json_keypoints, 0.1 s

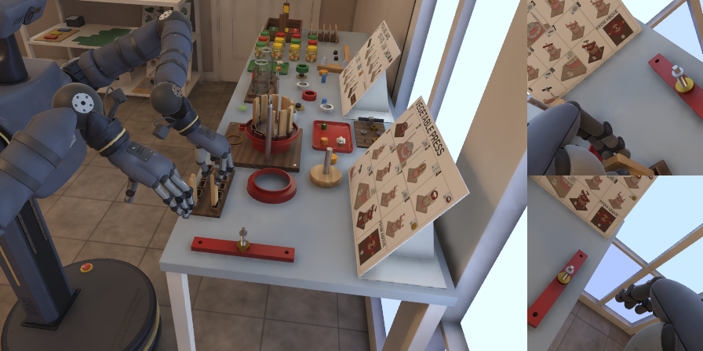R 479 -248 203, 0 0 -100, 100 0 0, 96, tips 15 -12 123, 21 106 124, 4 106 125, -13 107 122, -28 104 102. L 533 -35 110, 0 0 -100, -100 0 0, 6, tips 14 -35 124, 24 -55 126, 6 -57 125, -9 -40 59, -21 -40 54. Base. Camera 730 -795 689, -8 81 -59, 99 13 4
{"right": {"points": [478.7, -247.7, 322.7, 420.6, -247.6, 202.7, 536.6, -247.8, 202.6], "thumb": [14.9, -12.0, 123.1], "index": [21.1, 105.6, 124.2], "middle": [3.9, 106.3, 125.3], "ring": [-12.5, 106.7, 121.6], "little": [-28.1, 104.4, 102.2]}, "left": {"points": [533.2, -34.7, 230.2, 520.4, -34.6, 110.2, 546.1, -34.7, 110.2], "thumb": [14.4, -35.3, 124.3], "index": [23.7, -55.0, 125.9], "middle": [5.8, -57.0, 125.1], "ring": [-9.4, -40.2, 58.8], "little": [-21.0, -39.8, 53.7]}, "base": [0.0, 0.0, 0.000]}

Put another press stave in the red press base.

{"right": {"points": [478.3, -247.6, 322.7, 420.2, -247.5, 202.8, 536.2, -247.6, 202.7]}, "left": {"points": [534.9, -21.1, 268.1, 524.9, -21.2, 148.1, 544.9, -20.9, 148.1], "thumb": [15.8, -46.9, 120.8], "index": [22.2, -48.2, 123.5], "middle": [6.3, -52.9, 123.4], "ring": [-9.5, -41.0, 57.0], "little": [-20.9, -40.5, 52.7]}}
